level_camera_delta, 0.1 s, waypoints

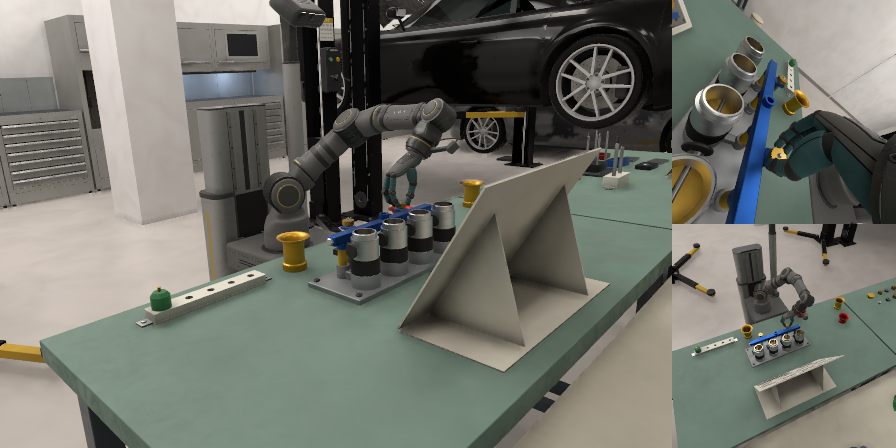R 142 294 1191, 1 100 -1, -94 1 -35, 16, tips 14 25 105, 18 53 105, 4 55 105. Base. Camera 419, -1 28 96, 100 4 0

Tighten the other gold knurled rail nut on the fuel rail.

R499502501501532501486i500500500m500500500 B499500500
